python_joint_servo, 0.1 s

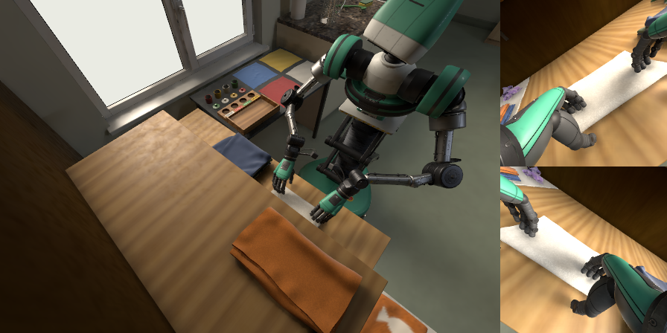R joints 35 31 -41 103 21 -62 43, 560 -89 22, 9 18 -98, 99 10 10, 58, tips 15 11 124, 21 83 125, 4 83 125, -13 84 121, -27 85 110. L joints 41 35 -49 102 23 -59 49, 564 88 23, 9 -18 -98, -99 10 -11, 57, tips 15 -11 125, 21 -83 126, 4 -84 125, -13 -84 122, -28 -85 109. Torso joints 223. Base. Camera 1034 194 949, -39 -43 -81, -68 73 -6
right.servo_j([0.614, 0.545, -0.721, 1.793, 0.368, -1.081, 0.745])
right.gripper.move(0.058)
right.move_thumb(0.015, 0.011, 0.124)
right.move_index(0.021, 0.083, 0.125)
right.move_middle(0.004, 0.083, 0.125)
right.move_ring(-0.013, 0.084, 0.121)
right.move_little(-0.027, 0.085, 0.110)
left.servo_j([0.714, 0.615, -0.851, 1.779, 0.408, -1.036, 0.848])
left.gripper.move(0.057)
left.move_thumb(0.015, -0.011, 0.125)
left.move_index(0.021, -0.083, 0.126)
left.move_middle(0.004, -0.084, 0.125)
left.move_ring(-0.013, -0.084, 0.122)
left.move_little(-0.028, -0.085, 0.109)
torso.move(0.223)
base.move(0.000, 0.000, 0.000)

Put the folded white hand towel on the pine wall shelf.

right.servo_j([0.590, 0.561, -0.718, 1.832, 0.359, -1.092, 0.760])
right.gripper.move(0.057)
right.move_index(0.021, 0.082, 0.125)
right.move_ring(-0.013, 0.083, 0.121)
left.servo_j([0.693, 0.632, -0.848, 1.817, 0.398, -1.046, 0.864])
left.move_index(0.021, -0.082, 0.126)
left.move_middle(0.003, -0.083, 0.125)
left.move_ring(-0.013, -0.083, 0.122)
left.move_little(-0.027, -0.085, 0.109)
